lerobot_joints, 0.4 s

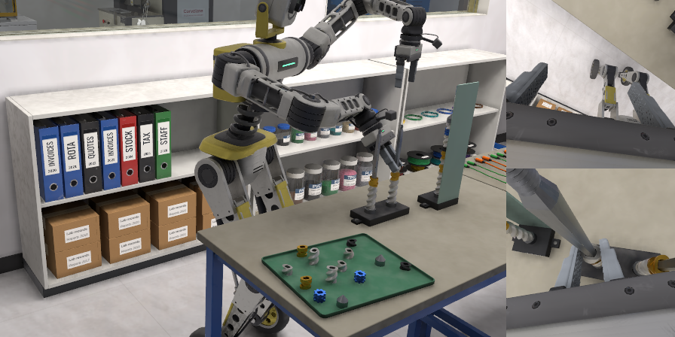R joints 79 15 -96 104 -144 86 94, 492 8 149, 67 0 -74, 0 -100 0, 25. L joints -19 126 29 109 124 -84 33, 378 317 333, 0 0 -100, 0 -100 0, 110. Torso joints 400. Base. Camera 1030 -1572 741, -51 78 -36, 83 56 4
{"right_j1.pos": 79.2, "right_j2.pos": 14.6, "right_j3.pos": -96.0, "right_j4.pos": 104.3, "right_j5.pos": -144.4, "right_j6.pos": 86.2, "right_j7.pos": 94.4, "right_grip.pos": 23, "left_j1.pos": -19.2, "left_j2.pos": 126.0, "left_j3.pos": 28.9, "left_j4.pos": 109.2, "left_j5.pos": 123.6, "left_j6.pos": -83.9, "left_j7.pos": 32.5, "left_grip.pos": 100, "t1.pos": 400.2, "forward.pos": 0.0, "left.pos": 0.0, "turn_left.pos": 0.0}

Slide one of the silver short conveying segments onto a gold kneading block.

{"right_j1.pos": 79.2, "right_j2.pos": 14.6, "right_j3.pos": -96.0, "right_j4.pos": 104.3, "right_j5.pos": -144.4, "right_j6.pos": 86.2, "right_j7.pos": 94.4, "right_grip.pos": 33, "left_j1.pos": -19.2, "left_j2.pos": 126.0, "left_j3.pos": 28.9, "left_j4.pos": 109.2, "left_j5.pos": 123.6, "left_j6.pos": -83.9, "left_j7.pos": 32.5, "left_grip.pos": 100, "t1.pos": 400.2, "forward.pos": 0.0, "left.pos": 0.0, "turn_left.pos": 0.0}
